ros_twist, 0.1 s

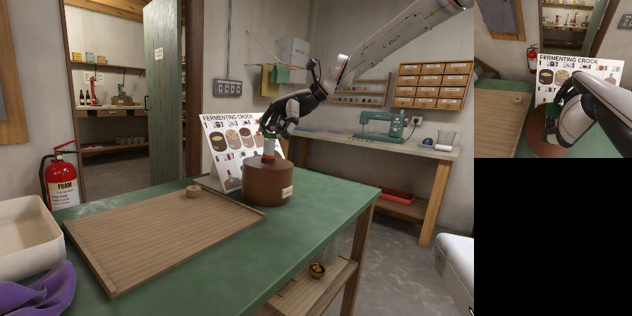R 622 -253 210, 29 41 -86, 83 -56 0, 22, tips 24 36 154, 24 97 156, 9 62 95, -14 59 85, -30 57 77. Camera 418 526 341, 36 -90 -25, -92 -38 5

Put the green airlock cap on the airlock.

twist: {linear: {x: -0.008, y: 0.000, z: -0.006}, angular: {x: 0.00, y: 0.00, z: 0.00}}
gripper: {position: 0.007}
thumb: {thumb_x: 0.009, thumb_y: 0.025, thumb_z: -0.003}
index: {index_x: 0.006, index_y: -0.026, index_z: -0.011}
middle: {middle_x: 0.000, middle_y: 0.000, middle_z: 0.000}
ring: {ring_x: 0.000, ring_y: 0.000, ring_z: 0.000}
little: {little_x: 0.000, little_y: 0.000, little_z: 0.000}
